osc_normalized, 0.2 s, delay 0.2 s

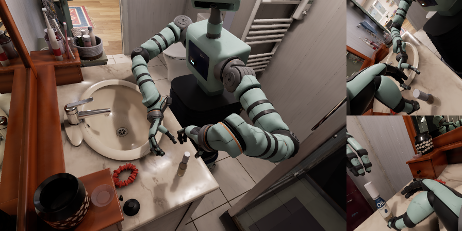R 431 342 77, -39 84 -38, 91 42 0, 57, tips 13 4 105, 20 74 106, 5 75 105. L 406 424 173, 0 0 -100, -21 98 0, 50, tips 13 -8 104, 20 -70 105, 5 -71 105. Camera 651 661 632, -40 -58 -71, -89 44 14

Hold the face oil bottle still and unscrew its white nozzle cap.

[-0.003, -0.002, 0.002, 0.000, 0.000, 0.000, -0.42, 0.000, 0.000, 0.000, 0.000, 0.000, 0.000, 0.000, 0.000, 0.000, 0.003, 0.001, -0.101, 0.000, 0.000, 0.000, 0.11, 0.000, -0.020, -0.006, 0.000, 0.013, 0.000, 0.000, 0.015, 0.000]
